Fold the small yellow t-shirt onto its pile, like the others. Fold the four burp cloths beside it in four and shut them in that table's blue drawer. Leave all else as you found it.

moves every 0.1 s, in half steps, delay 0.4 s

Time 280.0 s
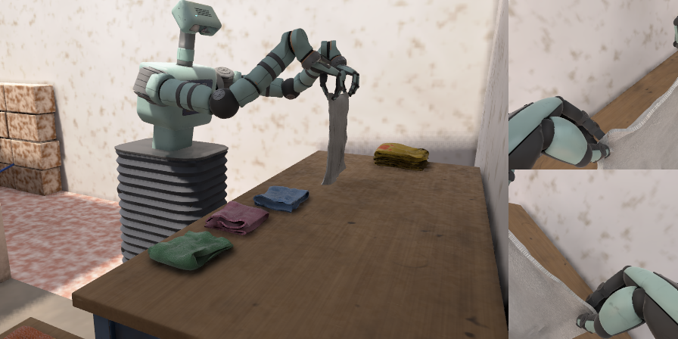C514 R560518575515599501595486471002t513529605i517544605m503543605e476523562 L583518624491593465419514557003t513470605i518453605m503456606e538519709

hold
hold
hold
hold
R494512501 L496510501503500497500
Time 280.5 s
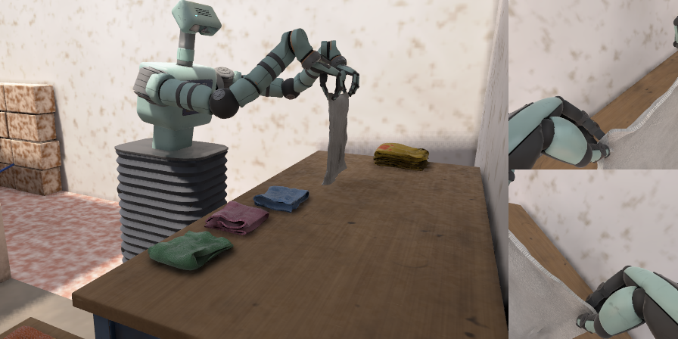C514 R560518575515599501595486471002t513529605i517544605m503543605e476523562 L583518624491593465419514557003t513470605i518453605m503456606e538519709

R494528501498500500500 L494526501507498496500
R492538502 L492538502507498496500
R487544505498500500500 L487546505507500496500
R475544508 L476544510
R465538515 L467538515
R457534519 L457532519
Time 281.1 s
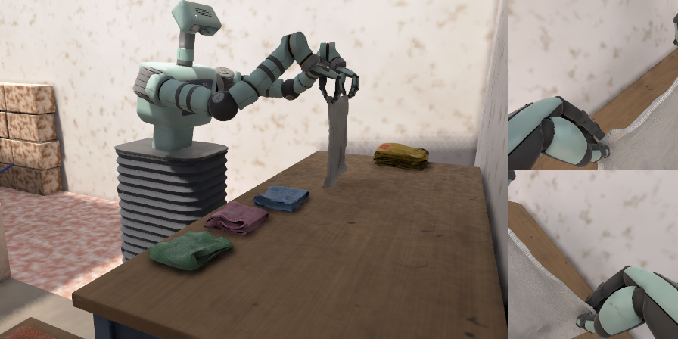C514 R560521575515599500595486471002t513529605i517544605m503543605e475525562 L583521625493594467419514557003t513470605i518453605m503456606e538521710

R454532520 L454530522
R454530520 L454532520500500500500
R455530520500500502500 L455532520
R457532519501500504500 L457530519502500501500
R457532519 L457530517503500503500
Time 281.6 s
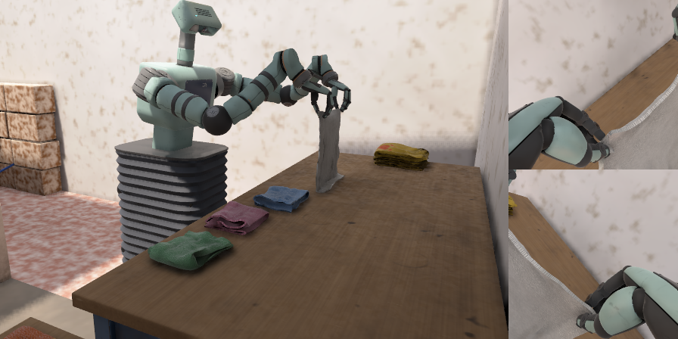C514 R553533579515599499594485471002t513529605i517544605m503543605e470537559 L576533628495595470419514557003t513470605i518453605m503456606e536528717

R455530520501500504500 L457530517503500503500
R455530518501500506500 L457530519503500503500
R457530517501500506500 L455530520503502505500
R457530519501500506500 L455530520503502505500e486522520
R455530520501500506500 L457530519503500503500
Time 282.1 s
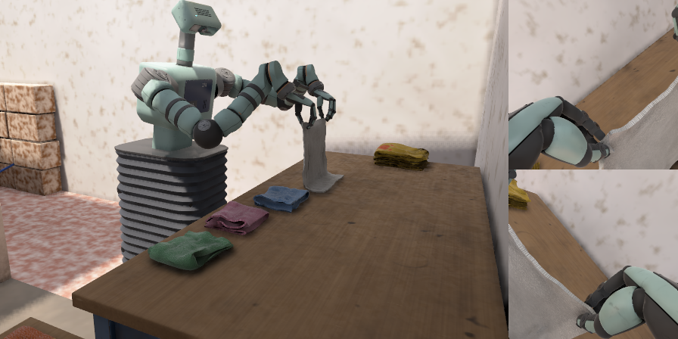C514 R542543584514599499595486471002t513529605i517544605m503543605e463546558 L565543633495595470419513557003t513470605i518453605m503456606e533534727

R455528520 L457530519503500503500
R457528519503500503500 L457528519503500503500
R457530519503500505500 L455528520503500505500
R455528520501500506500 L455530520
R455528520501500506500 L457530519503500503500
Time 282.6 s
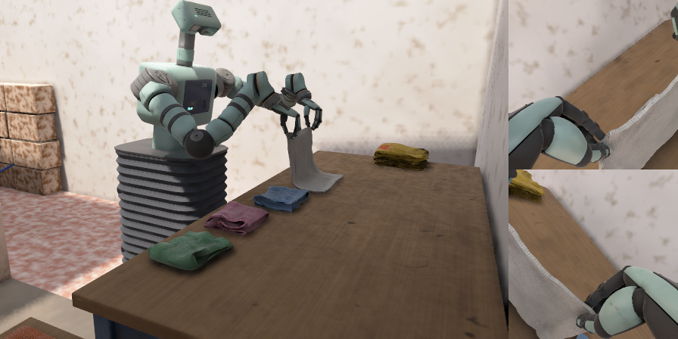C514 R530552590509600500595491470002t513529605i517544605m503543605e457554557 L553552639491596473418509557003t513470605i518453605m503456606e529539734

R457530519501500506500 L457528519503500505500
R457528519501498506500 L457526519503500505500
R461524516 L461526516503500503500
R465522515501500504500 L465522515503500503500
R472516511501500504500 L472516511503502503500
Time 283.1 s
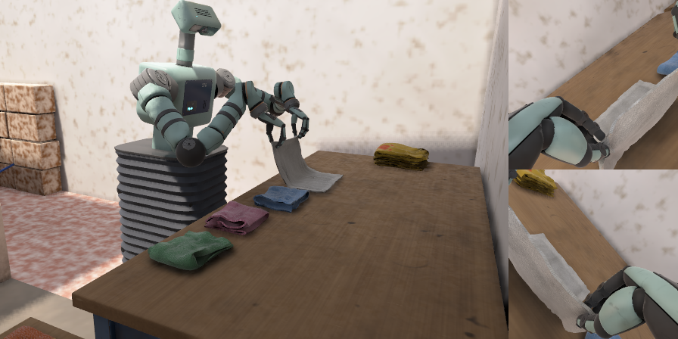C514 R519560595506600502595495470002t513529605i517544605m503543605e450560556 L542561644489596474418505557003t513470605i518453605m503456606e525542741

R479510507501500504500 L481510507
R489504505 L489504505500500502500
hold
hold
hold
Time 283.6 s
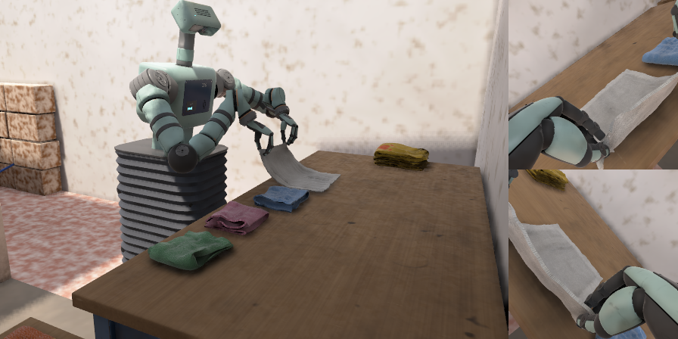C514 R508569600502600503596499471002t513529605i517544605m503543605e444565557 L531569649485596477418501558003t513470605i518453605m503456606e521545745

hold
hold
L500496498
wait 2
L498498500
hold
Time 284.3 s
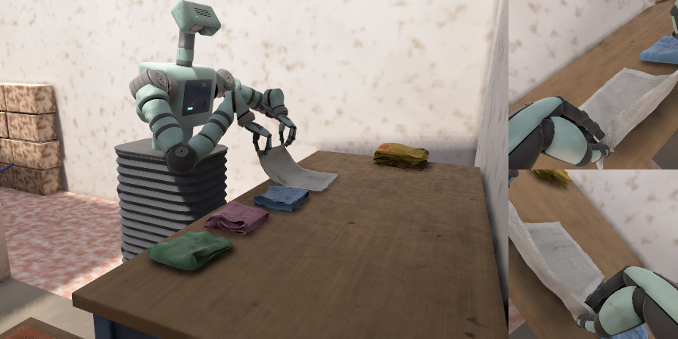C514 R507570600501600503596500471002t513529605i517544605m503543605e444565557 L530569649484596477418500558003t513470605i518453605m503456606e520545746

hold
R507490496 L507490496502500500500
R518484491500500502500 L518484489
R530480486501500504500 L527482485504500501500
R537482482501500506500 L535482483507500502500
R542486479502500508500 L540484479510500506500e524490463
R544490479504500509500 L540490479510500508500
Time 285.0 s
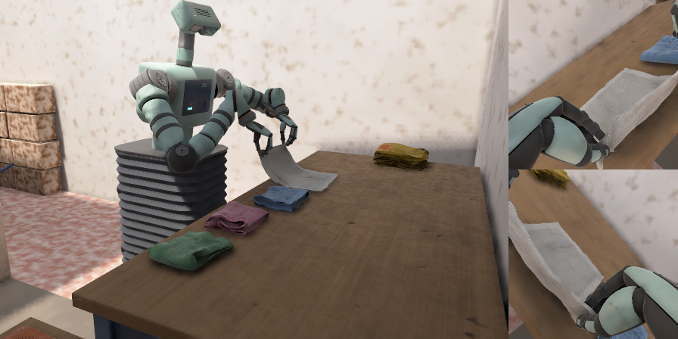C514 R508569600501600503596500471002t513529605i517544605m503543605e444565557 L532568649484596478418499558003t513470605i518453605m503456606e521545745

R545492480505500511500 L540492479510500508500
R543494481503500512500 L542494479510500508500
R542500479503500512500e529486515 L542500479510500508500
R543506481503500512500e526492520 L540506479510500506500
R541514481503500512500 L538514480510500506500
